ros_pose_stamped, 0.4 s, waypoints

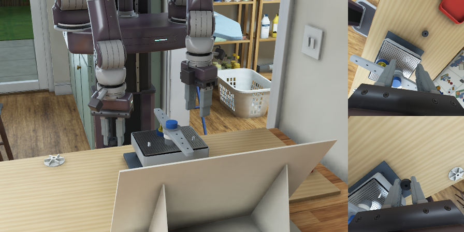R 496 -151 1008, -1 1 -100, -41 -91 0, 25. L 485 78 1065, 1 1 -100, 94 34 1, 48. Base. Camera 1502 -314 1519, -87 28 -40, 30 95 2
right_pose: {position: {x: 0.4964, y: -0.1508, z: 1.0076}, orientation: {x: -0.978, y: 0.210, z: 0.008, w: 0.001}}
right_gripper: {position: 0.0245}
left_pose: {position: {x: 0.4854, y: 0.0775, z: 1.0646}, orientation: {x: -0.576, y: -0.818, z: -0.005, w: 0.000}}
left_gripper: {position: 0.0482}
base: {forward: 0.0000, left: 0.0000, turn_left: 0.000}

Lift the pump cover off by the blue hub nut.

right_pose: {position: {x: 0.4961, y: -0.2041, z: 0.9585}, orientation: {x: -0.935, y: 0.355, z: 0.004, w: -0.002}}
right_gripper: {position: 0.0000}
left_pose: {position: {x: 0.4938, y: 0.0045, z: 1.0635}, orientation: {x: -0.697, y: -0.717, z: -0.005, w: 0.000}}
base: {forward: 0.0001, left: 0.0000, turn_left: 0.000}
